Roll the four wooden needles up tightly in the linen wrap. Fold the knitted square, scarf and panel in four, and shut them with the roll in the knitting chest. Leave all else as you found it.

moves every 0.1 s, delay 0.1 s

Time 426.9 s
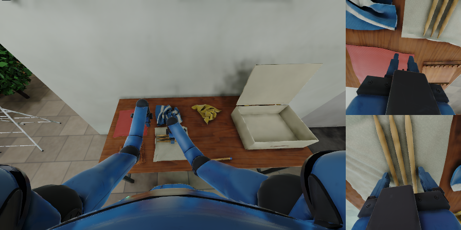C554 R499717350500600500495500600074e536645280 L452696370500600501504501400027e449639290

hold
R500500500500500500494
hold
hold
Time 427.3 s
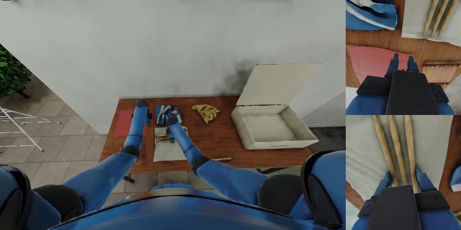C554 R499717350500600500495500600068e536645280 L452696370500600501504501400027e449639290

hold
R500500500500500500495
hold
hold
hold
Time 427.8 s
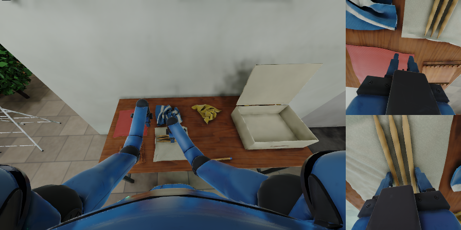C554 R499717350500600500495500600063e536645280 L452696370500600501504501400027e449639290

R500499499500500500495
hold
hold
R500500500
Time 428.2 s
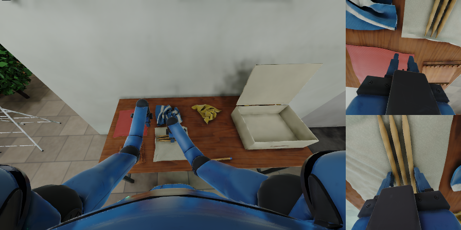C554 R499717350500600500495500600058e536645280 L452696370500600501504501400027e449639290

R500500500500500500495
hold
hold
hold
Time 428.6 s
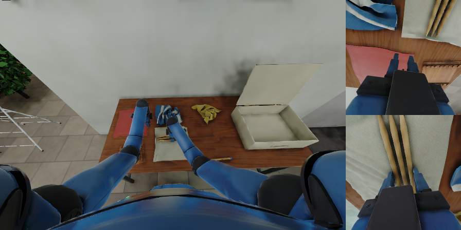C554 R499717350500600500495500600053e536645280 L452696370500600501504501400027e449639290

R500500500500500500495
hold
hold
hold
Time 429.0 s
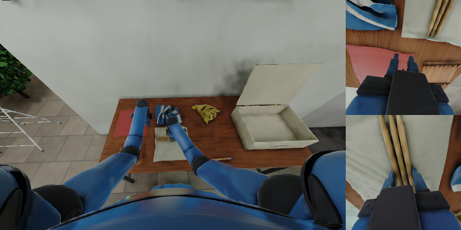C554 R499717350500600500495500600048e536645280 L452696370500600501504501400027e449639290

R500499500500500500496
hold
R500499500500500500496
hold
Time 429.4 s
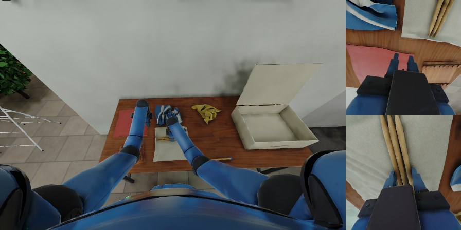C554 R499717350500600500495500600040e536645280 L452696370500600501504501400027e449639290

hold
hold
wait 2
R500500499500500500506
hold
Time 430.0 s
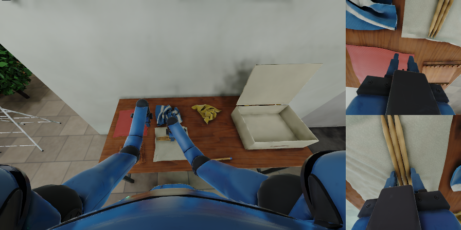C554 R499717350500600500495500600040e536645280 L452696370500600501504501400027e449639290

hold
hold
hold
hold
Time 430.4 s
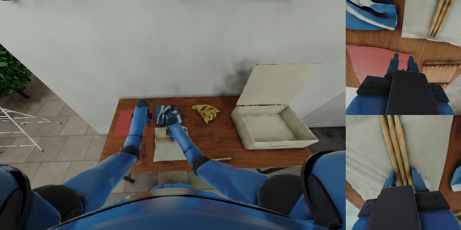C554 R499717350500600500495500600046e536645280 L452696370500600501504501400027e449639290

hold
hold
R500492500
R501483500
R505476497
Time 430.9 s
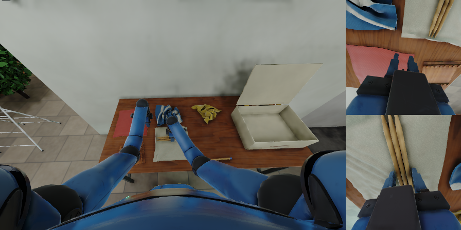C554 R500713350500600500495500600046e536645279 L452696370500600501504501400027e449639289

R512474492500500500497
R523482485
R534492480
R539498477500499500500
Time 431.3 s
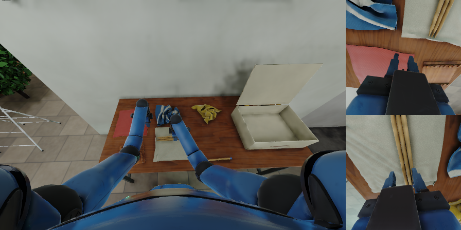C554 R509705344500600500495500600043e542649271 L452696370501600501504500400027e449639290

R540499476500499500495
R540499476
R539499476499499499500
R538499477
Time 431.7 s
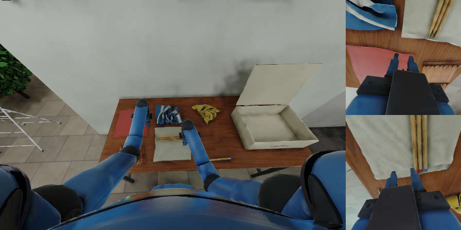C554 R526705334500600500494500600038e550653257 L452696370500600501504501400027e448639290

R539500477500499500496
R539500477
R539499476500499499497
R539499477
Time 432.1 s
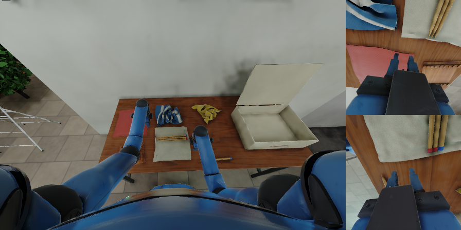C554 R544704323499600501492499600031e554654244 L452696370500600501504501400027e449639290

R539499477
R539499477
R539499477500499500496
R539501478
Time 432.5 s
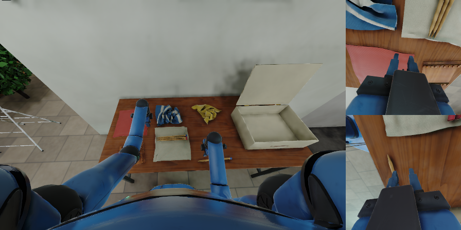C554 R561704313499600501492499600027e553654234 L452696370500600501504501400027e449639290

R538504479500499499500
R532513485
R525521492
R517522498
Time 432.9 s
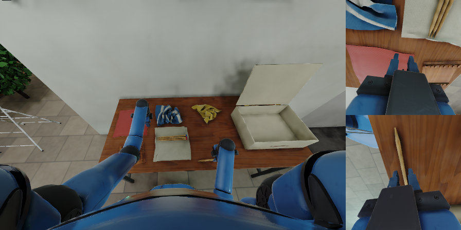C554 R575709307499600501491499600027e550653231 L452696370500600501504501400027e449639290

R511518500
R505514500
R501511500
R500508500
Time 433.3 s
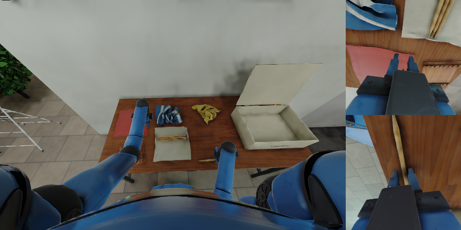C554 R578716306500600500491500600027e549653232 L452696370500600501504501400027e449639289

R500505500
hold
R500501500
R500500500500500500481
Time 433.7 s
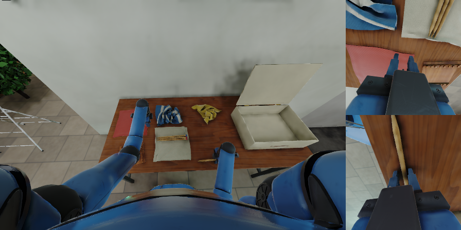C554 R578717307500600501491499600027e550653232 L452696370500600501504501400027e449639290

hold
hold
hold
R500500500
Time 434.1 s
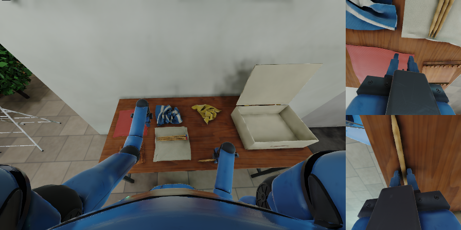C554 R578717307500600501491499600011e550653232 L452696370500600501504501400027e449639290

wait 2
R500500500500500500497
R500500500500500500497
R500500500500500500497
R500500500500500500497
R500500500500500500497
R500500500500500500497
R500500500500500500497
R500500500500500500497
R500500500500500500497
R500500500500500500497
R500499500500500500497
R500492500500500500497
R499484500500500500497
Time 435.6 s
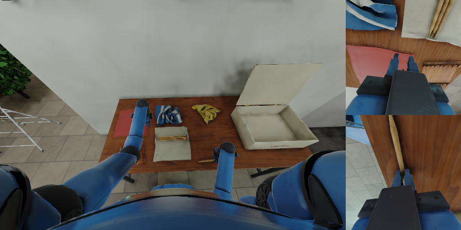C554 R578716307500600500491500600011e550653232 L452696370500600501504501400027e449639290

R496476502500500500504
R491471504
R480478511
R468489519
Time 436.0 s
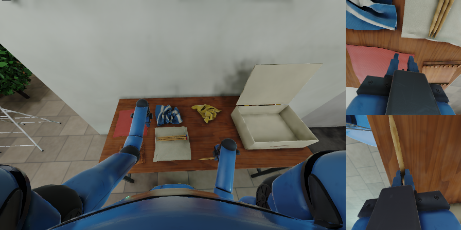C554 R573706309500600500491500600011e551654233 L452696370500600501504501400027e449639290

R462495522
R460498522500501501500
R460499522
R460499522500501501500
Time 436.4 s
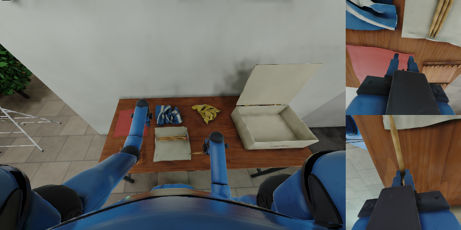C554 R556704319500600500491500600011e554654239 L452696370500600501504501400027e449639289

R460499522
R461499522
R461499522
R460499522500501500500
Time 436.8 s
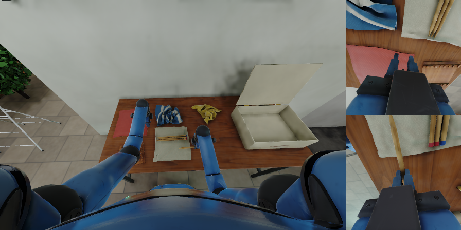C554 R539704328500600500492500600011e553654250 L452696370500600501504501400027e449639290

R460499522
R460498522
R461498522501501501500
R461498522
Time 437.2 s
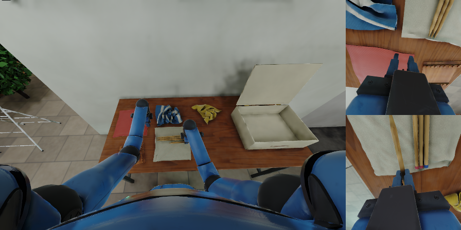C554 R521703338501600500494500600011e547652263 L452696370500600501504501400027e449639290

R461499522
R462501521
R467509516500501501500
R473516510
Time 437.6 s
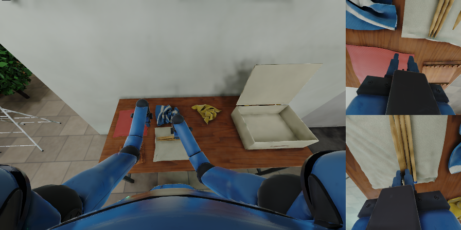C554 R505705346500600500494500600011e540648274 L452696370500600501504501400027e449639289

R483518504
R491516501
R497512499
R499508499
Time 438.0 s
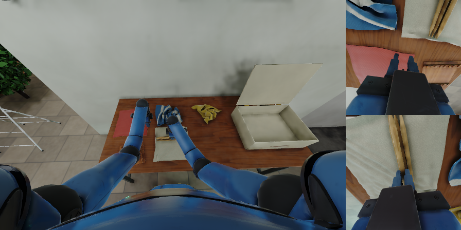C554 R499712348500600500495500600011e537646277 L452696370500600501504501400027e449639290

R500505499
R500503500
R500502500
hold
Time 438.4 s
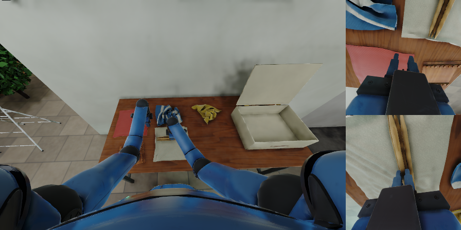C554 R499714348500600500495500600011e537646277 L452696370500600501504501400027e449639290

hold
R500500500500500500510
R500500500500500500503
R500500500500500500506
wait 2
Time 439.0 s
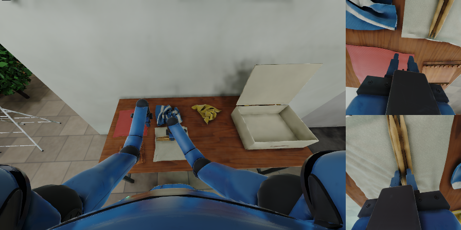C554 R499714348500600500495500600021e537646277 L452696370500600501504501400027e449639290

hold
hold
hold
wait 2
R500494500 L503501500
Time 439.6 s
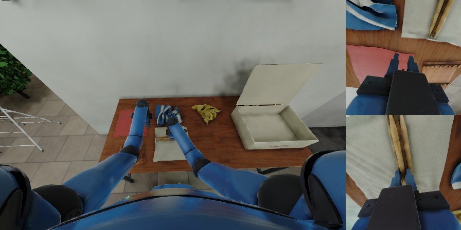C554 R499714348500600500495500600017e537646277 L452696370500600501504501400027e449639290

R501488500 L507502500
R503483503 L511503500
R507482507500500500503 L514504500
R513486514 L517505500
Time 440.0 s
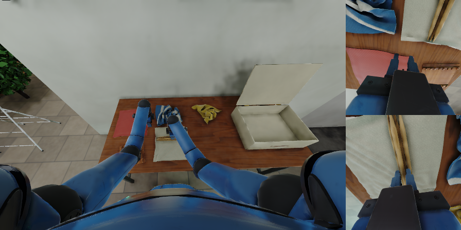C554 R501708349500600501495499600017e537646278 L457697370500600501504501400027e450639290

R518492521500500499505 L519505500
R520495524 L519506500
R520496524 L519506500
R520496524 L519506499
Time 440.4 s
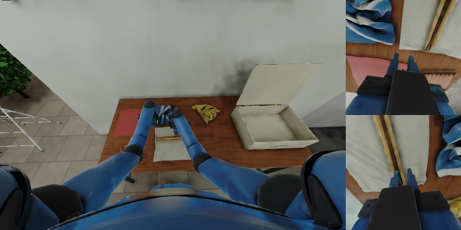C554 R509705359500600500495500600022e538643284 L465700370500600500504500400027e454638290

R520496523500501500503 L519506499
R519496521 L517505500500500500500
R517496519 L515505500
R513497515 L511504500
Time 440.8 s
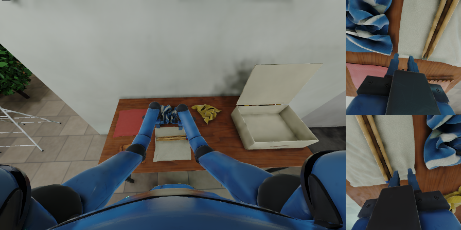C554 R517703369500600500496500600025e540639292 L472703370500600500504500400027e457637292

R508498510 L508502500
R504499505 L504501499
L501500499
R500499500
